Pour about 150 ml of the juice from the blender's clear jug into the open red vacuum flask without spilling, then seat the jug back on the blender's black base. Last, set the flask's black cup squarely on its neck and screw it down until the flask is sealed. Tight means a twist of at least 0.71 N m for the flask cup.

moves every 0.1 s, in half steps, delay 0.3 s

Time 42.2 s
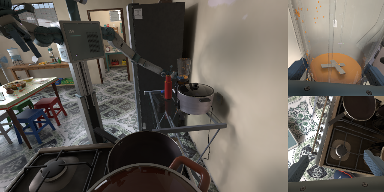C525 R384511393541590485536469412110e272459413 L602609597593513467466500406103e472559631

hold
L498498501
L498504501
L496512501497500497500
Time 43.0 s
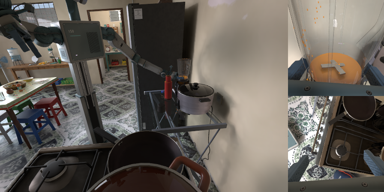C525 R384511393541590485536469412110e272459413 L602610597593513467466500406103e471560630

L496508501
hold
hold
hold
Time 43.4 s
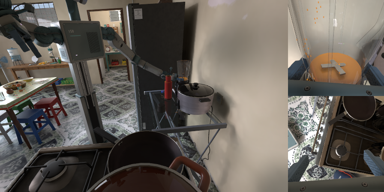C525 R384511393541590485536469412110e272459413 L601614597593512466466499406103e472563627

hold
L496500501500498500510
hold
hold
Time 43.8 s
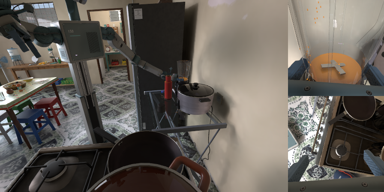C525 R384511393541590486536469412110e272459413 L601614596593512466466499406103e472563626

hold
L496498501
L487496505
L473496509
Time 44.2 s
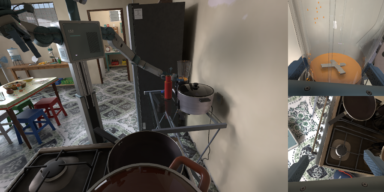C525 R384511393541590485536469412110e272459413 L601615596594512467467500406110e472563626

L455494516
L440492522
L423490529499498498500
L410488534497496495500
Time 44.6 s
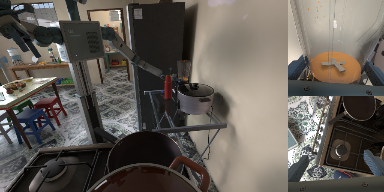C525 R384511393541590486536469412110e272459413 L600615597594513467467499406110e471563627

L395490542493486489500
L385498551485476483500
L372512554478462479500
L361526555471450477500
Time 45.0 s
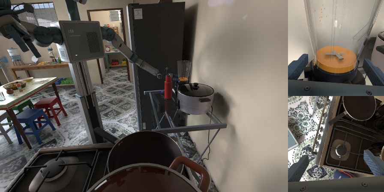C525 R384511393541590485536469412110e272459413 L589614601594512468468499405110e464558637

L351536539468446481500
L344544518466446490500
L346546487468454504500
L352548454471464516500
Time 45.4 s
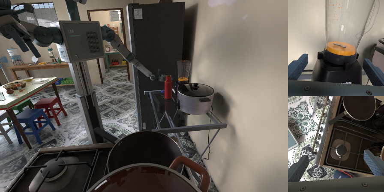C525 R384511393541590485536469412110e272459413 L571615608599500483483492402110e452558644

L368546421477476529500
L381544395481484538500
L399540374486494547500
L413534359488500551500
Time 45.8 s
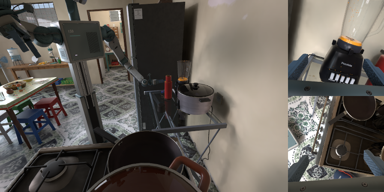C525 R384511393541590485536469412110e272458413 L547623608599498510509475404110e434566642

L429528349491506552500
L442524342493508553500
L455520338496510555500
L465516334496510555500
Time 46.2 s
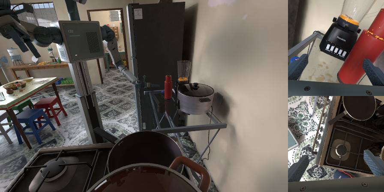C525 R384511393541590485536469412110e272459413 L529630591596522517523471407110e420573636

L474514331496508555500
L480512328498506554500
L488508327500504554500
L496504327504500553500
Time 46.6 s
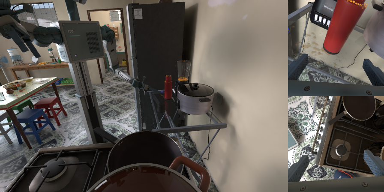C525 R384511393541590485536469412110e272459413 L521634566586549513528476407110e414583622

L504500335505496550500
L511498346508494546500
L515494368510492539500
L514492395510492530500
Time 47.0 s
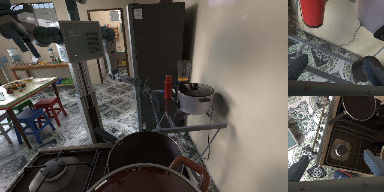C525 R384511393541590485536469412110e272459413 L518635539569572512533484407110e416593596

L509492433
hold
hold
L501498502
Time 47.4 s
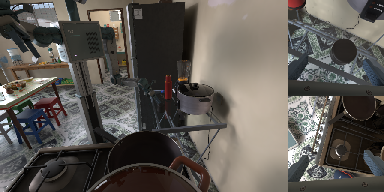C525 R384511393541590486536469412110e272459413 L520635516550584518538497408110e427596567

hold
hold
L510516506
L519534509501500502500
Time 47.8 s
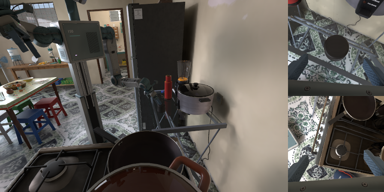C525 R384511393541590486536469412110e271459413 L521635512547586520540500408110e429596562

L531556515
L538570517499500502500
L541574520
L539574521
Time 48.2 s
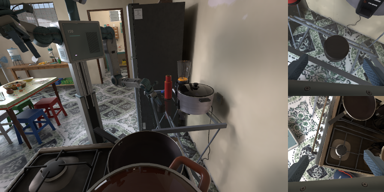C525 R384511393541590486536469412110e272459413 L522637512547586520540500408110e430596562

L534566518
L531558517
L526546512
L520536511
